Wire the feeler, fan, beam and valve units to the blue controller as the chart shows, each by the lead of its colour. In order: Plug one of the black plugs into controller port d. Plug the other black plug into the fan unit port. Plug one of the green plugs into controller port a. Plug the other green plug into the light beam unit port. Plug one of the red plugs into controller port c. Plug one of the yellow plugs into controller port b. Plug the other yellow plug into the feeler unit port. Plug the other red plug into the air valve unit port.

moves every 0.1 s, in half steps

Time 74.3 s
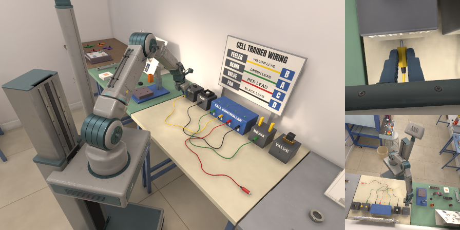C536 R530666533533591525560500420013e473562456

R511500508
R513500510
R514498511
R518498513
R518498513
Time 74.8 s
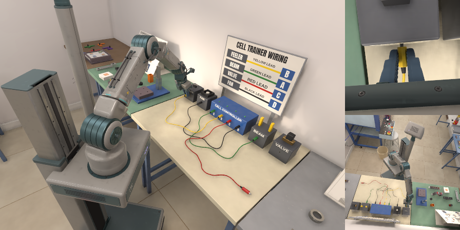C536 R532666534532592524560500420013e475564457

R516498512
hold
R503498502
R497498498
R495498496
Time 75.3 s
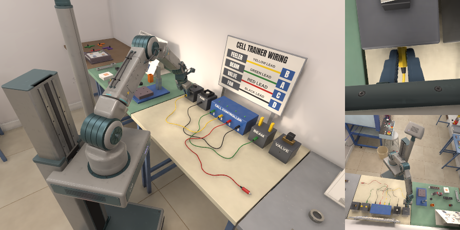C536 R533666535533591525560500420013e475564457

hold
R496496495
hold
R498498499500500500500
hold
hold
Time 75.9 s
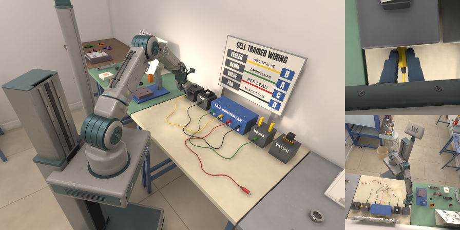C536 R533666535533591525560500420013e474564457

hold
R498498499500500500521
hold
hold
hold
R501498498
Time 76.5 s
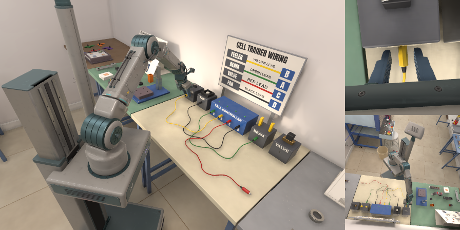C536 R533666535533591525560500420034e474564457

R497484480500504500500
R494466455498508499500
R497458428498516499500
R510464407499524502500
R523474394499528502500
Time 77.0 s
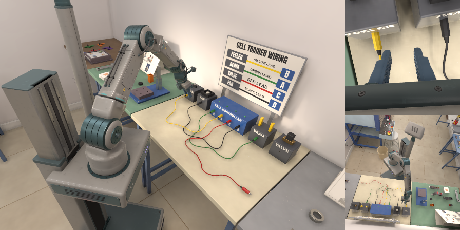C536 R534658519536591520549500413034e470553450

R526480389500530500500
R526486389500530500500
R528488391500530500500
R531492390499530502500
R529492392499528502500
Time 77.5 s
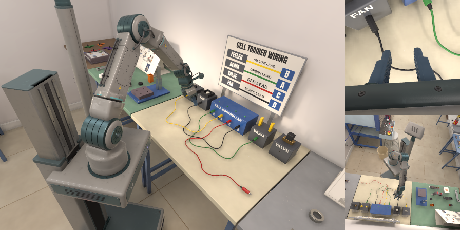C536 R541655490540591510525500403034e467543441

R531494390497528500500
R531496390498530499500
R531496390500530500500
R532498391500528500500
R532498391500528500500
